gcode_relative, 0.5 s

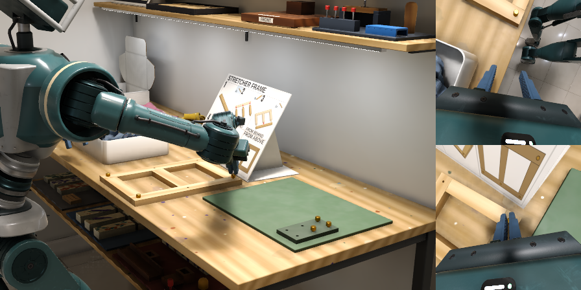R 602 -139 846, 48 29 -83, 52 -86 0, 6. L 321 293 890, 0 -42 -91, -100 -1 0, 50. Base. Camera -669 -1429 1445, 66 70 -28, 73 -68 1

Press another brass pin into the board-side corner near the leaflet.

T1 G91 G1 X0.0 Y-0.3 Z8.6 A0.0 B0.0 C0.0 S7.8
